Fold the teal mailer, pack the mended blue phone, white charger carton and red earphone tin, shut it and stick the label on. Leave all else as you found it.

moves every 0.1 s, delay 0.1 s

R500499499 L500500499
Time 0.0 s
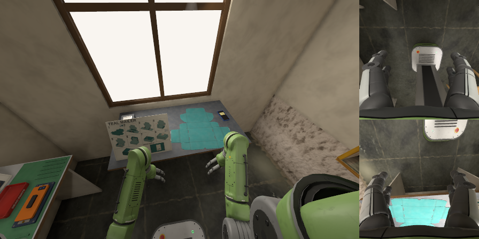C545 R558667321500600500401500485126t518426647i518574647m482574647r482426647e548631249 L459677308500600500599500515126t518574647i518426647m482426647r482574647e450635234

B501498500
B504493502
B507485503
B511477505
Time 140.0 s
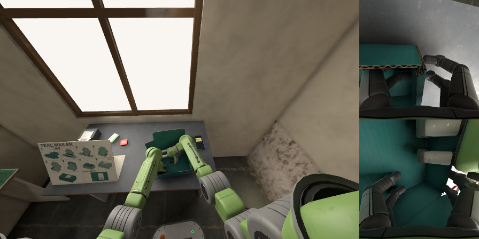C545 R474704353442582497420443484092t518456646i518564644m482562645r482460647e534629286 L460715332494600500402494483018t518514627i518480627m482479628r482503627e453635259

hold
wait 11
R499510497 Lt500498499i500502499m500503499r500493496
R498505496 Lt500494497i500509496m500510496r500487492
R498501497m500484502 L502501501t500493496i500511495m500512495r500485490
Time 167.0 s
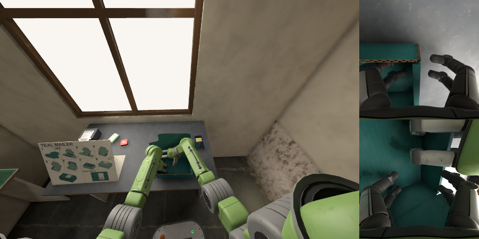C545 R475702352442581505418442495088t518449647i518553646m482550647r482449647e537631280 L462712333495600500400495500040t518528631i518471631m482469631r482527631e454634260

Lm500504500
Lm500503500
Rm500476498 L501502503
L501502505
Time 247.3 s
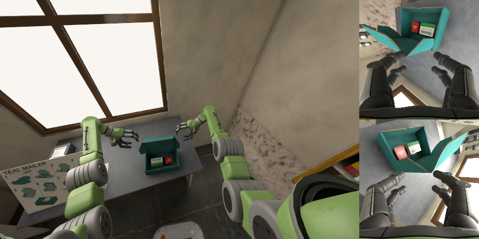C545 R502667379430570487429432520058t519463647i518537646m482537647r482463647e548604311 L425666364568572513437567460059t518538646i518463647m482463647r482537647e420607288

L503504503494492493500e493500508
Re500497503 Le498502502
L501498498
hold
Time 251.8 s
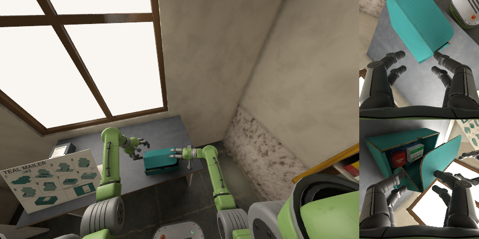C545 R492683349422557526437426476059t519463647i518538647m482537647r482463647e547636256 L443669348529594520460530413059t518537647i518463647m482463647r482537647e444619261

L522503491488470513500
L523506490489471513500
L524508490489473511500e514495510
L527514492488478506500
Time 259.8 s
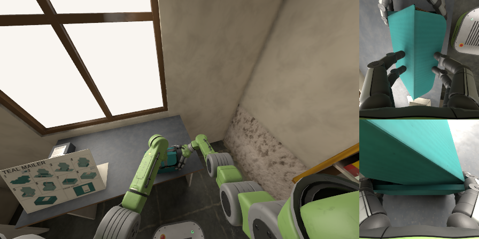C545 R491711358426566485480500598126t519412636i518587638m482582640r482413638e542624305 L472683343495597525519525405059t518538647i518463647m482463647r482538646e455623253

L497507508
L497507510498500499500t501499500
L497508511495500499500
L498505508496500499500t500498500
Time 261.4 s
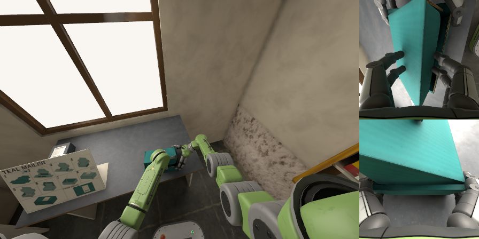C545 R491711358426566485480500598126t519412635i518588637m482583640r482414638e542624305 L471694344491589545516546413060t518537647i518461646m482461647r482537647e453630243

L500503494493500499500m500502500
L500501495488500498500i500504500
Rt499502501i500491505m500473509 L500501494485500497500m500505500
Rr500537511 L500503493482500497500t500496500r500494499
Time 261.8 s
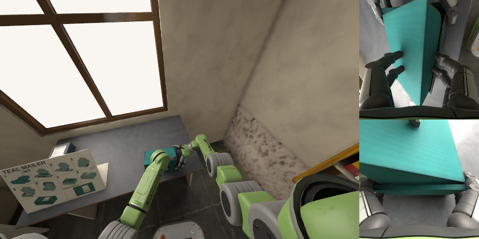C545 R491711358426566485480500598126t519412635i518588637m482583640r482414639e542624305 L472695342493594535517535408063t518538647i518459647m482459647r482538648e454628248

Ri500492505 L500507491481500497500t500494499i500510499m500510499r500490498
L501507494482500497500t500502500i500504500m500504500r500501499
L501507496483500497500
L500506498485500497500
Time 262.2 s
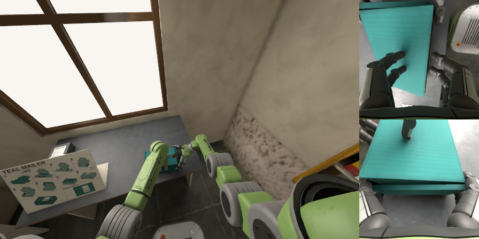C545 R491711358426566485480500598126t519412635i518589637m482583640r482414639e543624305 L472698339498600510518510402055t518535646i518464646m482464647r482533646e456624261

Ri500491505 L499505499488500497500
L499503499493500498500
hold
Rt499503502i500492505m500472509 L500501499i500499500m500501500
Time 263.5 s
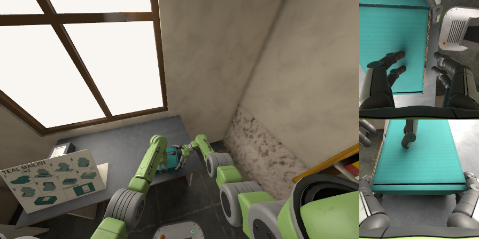C545 R491711358426566485480500598126t519407632i518592635m482586638r482411636e543624305 L472699338501600495518495402059t518537647i518463646m482462646r482537646e457622267

Rt500495497i500509496m500508496r500492496
Rt499493495i500512492m500517490r500485490
Rt499493496i500509494m500514491r500488492 Li500499501
Rt500496498i500503498r500494496
hold
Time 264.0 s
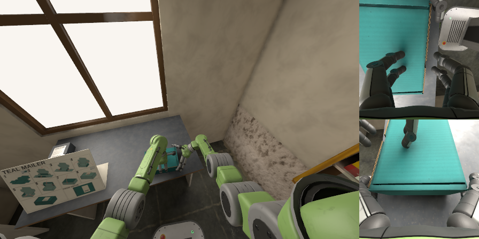C545 R491711358426566485480500598126t518400627i518603628m482600630r482398629e543624305 L472699338501600495518495402059t518537647i518463646m482463646r482537646e457622267

hold
Rm500503498 Li500499500m500499500
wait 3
R502497499 L499497499
R510493500 L493484498503500501500
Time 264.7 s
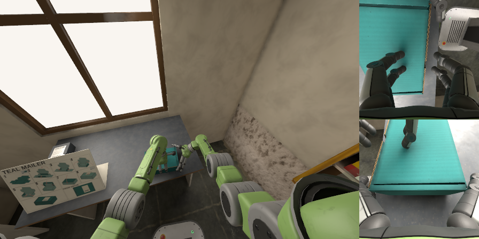C545 R491711358426566485480500598126t519399627i518603629m482603628r482397629e543624304 L472699338501600495518495402060t518537647i518462647m482463646r482537646e457621266

R519488500500501500500e510503492 L486469497505500501500
R524484500 L478465494504500501500i500501500
R526484500500501500500 L471468493
R527484502 L468472493
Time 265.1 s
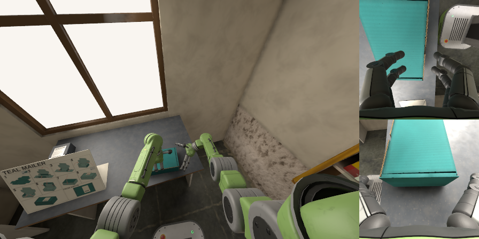C545 R502705359426566486482500598126t519399627i518603629m482603628r482397629e547626301 L462686336500600501518500402059t518537647i518462647m482462646r482537646e453619260

R526485504 L469474495
R516490503 L481485497
L493494499
L499499499
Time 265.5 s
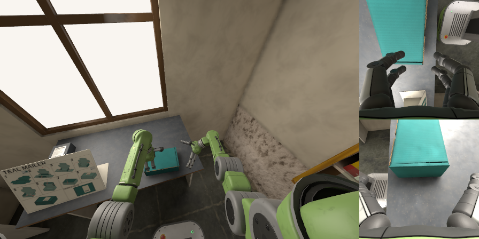C545 R508702360426566486482500598126t519399627i518603629m482603628r482397629e551624300 L455680335500600500518500402059t518537647i518462647m482462646r482537646e451617257

hold
hold
hold
hold
L499499499
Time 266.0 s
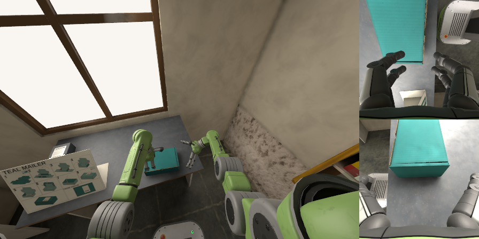C545 R508702360426566486482500598126t519399627i518603629m482603628r482397629e551624301 L455680335500600500518500402059t518537647i518462647m482462646r482537646e451617258

hold
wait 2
R515488501508489498500t500506504i500493504m500493504r500507504 L494486507498492493500t500494500i500506500m500505500r500495500
R529478503516478496500t500511509i500487508m500487508r500513508 L487472515496483486500t500489500i500511500m500511500r500489500
R535473505519474495500t500511509i500488507m500487508r500512507 L483466519495480484500t500488500i500512500m500512500r500488500
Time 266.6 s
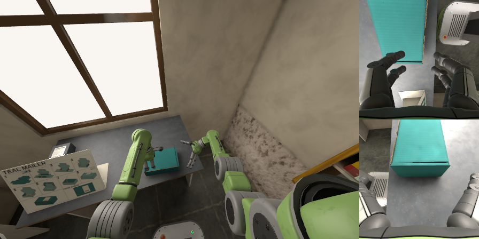C545 R514698361430569483467490594126t519404632i518596633m482596633r482404633e552622302 L453674338510599498530495405049t518532647i518467647m482466646r482533646e449613263

R535474504519473495500t500512509i500489506m500488508r500511507 L483467518494480484500t500493500i500511500m500512500r500489500e483480528
R536474504518472495500t500512508i500491506m500489508r500510507 L484466518495480483500t500493498i500510497m500509498r500491498e481484526
R536473503518472494500t500511507i500488508m500488508r500512508e504492507 L484466517495480483500t500498500i500502500m500501500r500499500e480482525
R535473503519473494500t500510506i500489507m500488507r500512507 L484467517495481484500t500497499i500504499m500504499r500496499e479483523
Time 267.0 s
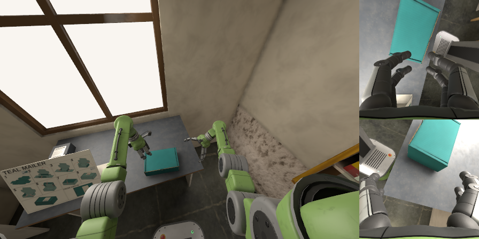C545 R530688363444580478432470568126t519419642i518584641m482582642r482417641e555619302 L447661346535594497553477418028t518523646i518479645m482478646r482522645e441605272

R535473502519473494500t500508504i500488505m500487504r500513505 L484467517495481484500t500490497i500514496m500515496r500486496e478486521
R535474502518473495500t500507502i500488503m500488502r500512503 L484467516495480483500t500498500i500503500m500503500r500498500e478489518
R536473503519472495500t500506501i500490502m500490501r500510501 L484467516495480483500t500493498i500510497m500509497r500491497e478490516
R535474503519472494500t500505500i500489500m500489500r500511500 L485468517495480484500t500505502i500492503m500492503r500508503e479491514
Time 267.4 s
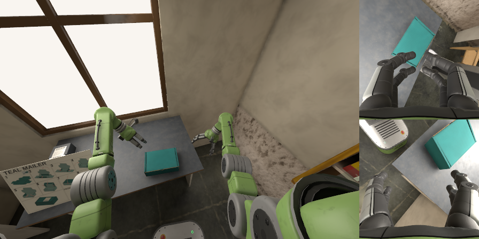C545 R543679365456588482413463532125t519428646i518570646m482568646r482431646e558618299 L441649353555584502565459436016t518518645i518485644m482485644r482515644e432600280

R533475502517475494500t500504500i500488500m500488500r500512500 L486469516495481485500e481492511
R521484501510484496500t500506500i500488500m500488500r500512500 L491480509497488490500e488496507
R508494499t500510500i500488500m500488500r500512500 Le495499503
R502499499500499500500t500510500i500488500m500488500r500512500
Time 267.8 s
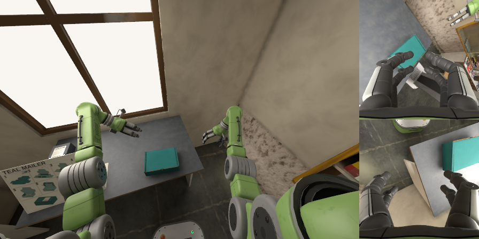C545 R554670366466593489406465498104t519436647i518556647m482554647r482445647e559618298 L437637359567573510568444453026t518521646i518479647m482479647r482521646e427596282

Rt500510500i500488500m500488500r500512500 Li500499500
Rt500509500i500488500m500488500r500512500
R499500498t500509500i500488500m500488500r500512500
Rt500510500i500488500m500488500r500512500
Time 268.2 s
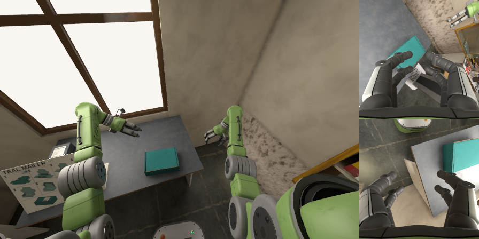C545 R554670366466593489406465498073t519450647i518540646m482538647r482461646e559618298 L437637359567573511568444453027t518522646i518478647m482479647r482522647e427597282

Rt500510500i500488500m500488500r500512500
Rt500510500i500488500m500488500r500512500 B500501500
Rt500511500i500488500m500488500r500512500 B501506501
Rt500512500i500488500m500488500r500512500 B503512502
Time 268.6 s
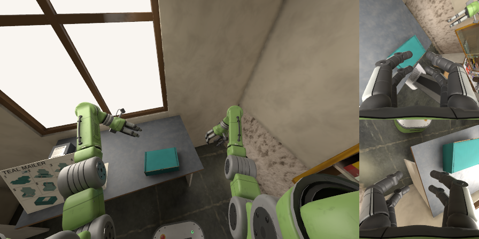C545 R554670366466593489406465498050t519461647i518527647m482526647r482473647e558618298 L437637359567573511568444453027t518522646i518478647m482479647r482522647e426597282

Rt500512500i500488500m500488500r500512500 B505519503
Rt500512500i500490500m500495500r500505500 B506525504
Rt500512500i500495500m500495500r500505500 B507531506
Rt500512500i500496500r500504500 B508537507
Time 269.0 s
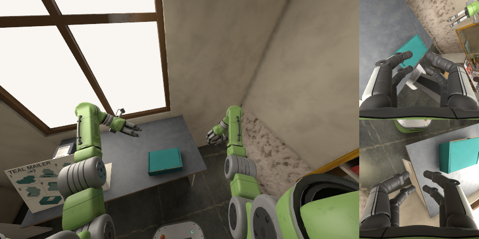C545 R553670366465593489406465498021t519477647i518514647m482514647r482485647e556618298 L436637359567573511569444453027t518522646i518478647m482479647r482522647e423597282

Rt500503499i500495498m500494498r500506498 B509542507
Rt500509496i500483493m500483493r500517493 B511547508
Rt500504500i500500501m500500501r500501500 B512551509
Rt500506498i500495498m500495498r500505498 B512555510
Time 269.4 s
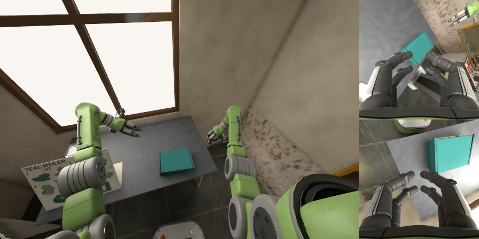C545 R554670366465593489406465498001t519487645i518504643m482506644r482493644e555618298 L437637359567573511568444453027t518522646i518478647m482479647r482522647e423597282

Rt500497502i500508503m500505502r500495502 B513559510
Rt500499501i500502501m500501500r500499501 B514562511
Rt500499502i500506502m500505502r500496502 B515564511
Rm500503501 B515566512
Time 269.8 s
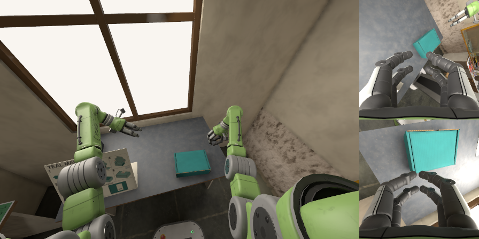C545 R554670366466593489406465498005t519487646i518509646m482509646r482491646e555618298 L437637359567573511568444453027t518522646i518478647m482479647r482522647e423597282

B515567512
B515567512
B514566511
B514566511
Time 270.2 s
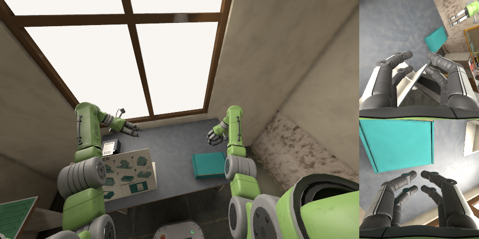C545 R554670366466593489406465498007t519488647i518512646m482511647r482489647e559618297 L437637359567573511568444453027t518522646i518478647m482479647r482522647e427597282

B514564511
B514563511
B514560511
B513556510
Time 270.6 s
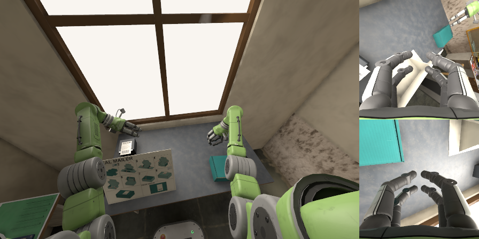C545 R555670366466593489406465498007t519488647i518512646m482511647r482489647e556618298 L437637359567573511568444453027t518522646i518478647m482479647r482522647e424597282

B512552509
B510547508
R503499498 B510543508
B509537507
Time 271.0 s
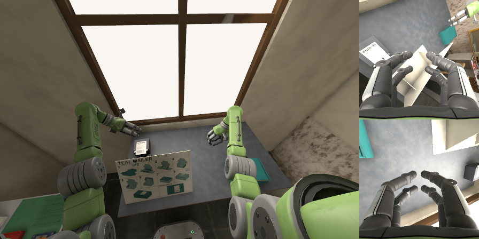C545 R555670366466593489406465498007t519488647i518512646m482511647r482489647e560618297 L437637359567573511568444453028t518522646i518478647m482479647r482522647e428597282

B507531505
B505526504
B504520503
B503513502
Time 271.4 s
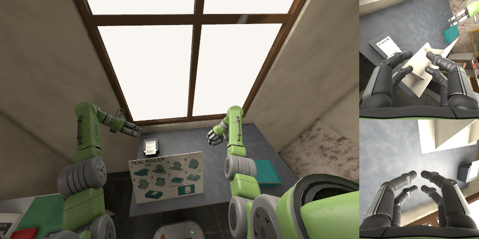C545 R555670366466593489406465498007t519488647i518512646m482511647r482489647e559618297 L437637359567573511568444453028t518522646i518478647m482479647r482522647e427597282

B502506501
hold
hold
hold
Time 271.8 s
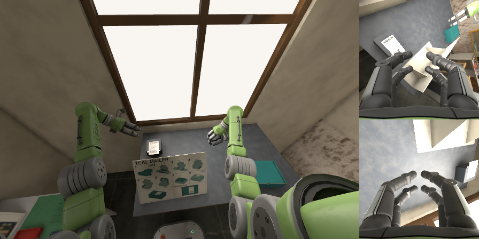C545 R555670366466593489406465498007t519488647i518512646m482511647r482489647e560618298 L437637359567573511568444453028t518522646i518478647m482479647r482522647e428597282

hold
hold
L498503498500498498500
Re500499502 L499518495498490492500e498523491
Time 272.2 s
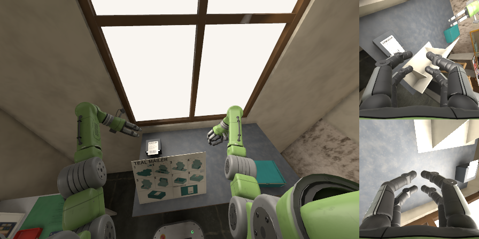C545 R554670366466593489406465498007t519488647i518512646m482511647r482489647e559618298 L437638359568573511568443454028t518522646i518478647m482479647r482522647e427597282

L501535491495481485500
L501545488493476480500
L501545488494476479500
L501545488494476480500
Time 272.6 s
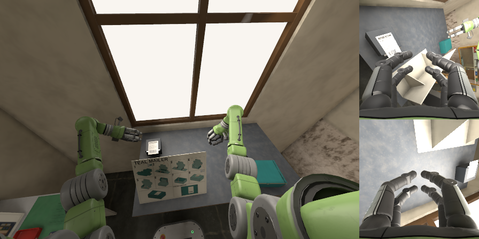C545 R554669366466593489406465498007t519488647i518512646m482511647r482489647e559617298 L437653356578555529561423480028t518522646i518478647m482478647r482522647e427611271

L501545488494475480500
L501545488494475480500
L502546488494475480500
L502545489494475480500
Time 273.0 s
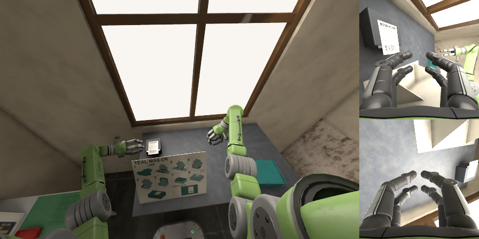C545 R554669366466593489406465498007t519488647i518512646m482511647r482489647e559617298 L438672352577535553538408507028t518522646i518478647m482478647r482522647e431623259

L502542489494477482500
L501526492497485489500
L501509496499494496500
L500500499
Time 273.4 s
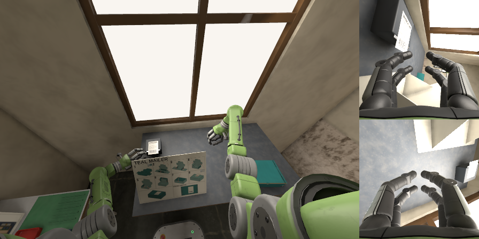C545 R554669367466593489406465498007t519488647i518512646m482511647r482489647e559617298 L438683350569526568519403518028t518522646i518478647m482478647r482522647e435629254

hold
hold
hold
L501499500
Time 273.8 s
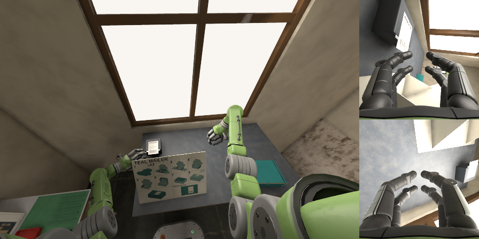C545 R554669366466593489406465498007t519488647i518512646m482511647r482489647e559617298 L438683350569526568518403518028t518522646i518478647m482478647r482522647e435629253

hold
hold
L500499499
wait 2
L502521501
L505542503
